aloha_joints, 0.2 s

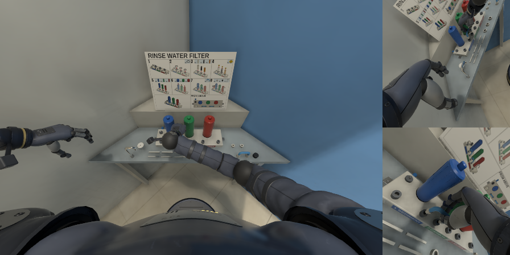R joints 32 -1 -68 85 -15 -86 63, 505 70 107, 14 -16 -98, 99 3 14, 7, tips 15 35 124, 23 57 125, 7 56 126, -10 42 56, -22 42 51. L joints 29 115 -61 119 139 -28 -63, 347 442 283, 1 0 -100, -79 62 0, 68, tips 15 -5 124, 24 -89 126, 6 -88 125, -10 -40 66, -22 -39 60. Torso joints 887. Base. Head 0 55. Camera 122 -1 738, 57 0 -82, 0 -100 0
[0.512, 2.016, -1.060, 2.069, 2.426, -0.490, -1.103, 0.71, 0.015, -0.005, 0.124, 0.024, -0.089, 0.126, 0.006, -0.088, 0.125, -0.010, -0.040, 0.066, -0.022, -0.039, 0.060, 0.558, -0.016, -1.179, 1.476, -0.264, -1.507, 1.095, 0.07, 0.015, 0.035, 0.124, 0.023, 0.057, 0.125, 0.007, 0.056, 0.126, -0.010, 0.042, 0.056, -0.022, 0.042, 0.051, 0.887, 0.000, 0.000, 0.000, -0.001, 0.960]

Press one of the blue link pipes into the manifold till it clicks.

[0.511, 2.017, -1.060, 2.071, 2.425, -0.489, -1.101, 0.71, 0.015, -0.005, 0.124, 0.024, -0.088, 0.126, 0.006, -0.089, 0.125, -0.010, -0.040, 0.065, -0.021, -0.039, 0.059, 0.557, -0.013, -1.177, 1.480, -0.262, -1.505, 1.095, 0.00, 0.016, 0.049, 0.119, 0.023, 0.051, 0.123, 0.006, 0.048, 0.122, -0.010, 0.041, 0.057, -0.022, 0.042, 0.051, 0.887, 0.000, 0.000, 0.000, 0.000, 0.960]
